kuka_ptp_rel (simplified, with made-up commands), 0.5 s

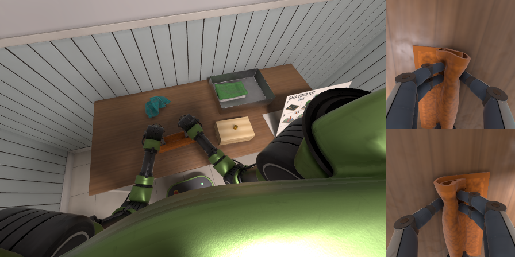R joints -22 -5 102 -14 -63 -156, 459 -91 31, -7 0 -100, -100 -1 7, 22, tips 0 -20 146, 12 19 147, -12 19 146. L joints -24 -5 102 -16 -64 -152, 455 78 31, -7 0 -100, 100 1 -7, 22, tips 0 20 146, 12 -19 147, -12 -19 147. Torso joints 741. Base. Camera 91 -19 875, 41 -13 -90, -31 -95 0

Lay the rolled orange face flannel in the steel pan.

R: PTP_REL {A1 -4.76, A2 -8.55, A3 4.71, A4 -13.53, A5 13.47, A6 12.37}
R: GRIP(20.0)
R: SET_middle({middle_x 0.0, middle_y -1.0, middle_z 0.1})
L: PTP_REL {A1 -5.73, A2 -8.28, A3 4.40, A4 -15.65, A5 12.19, A6 14.38}
L: GRIP(20.7)
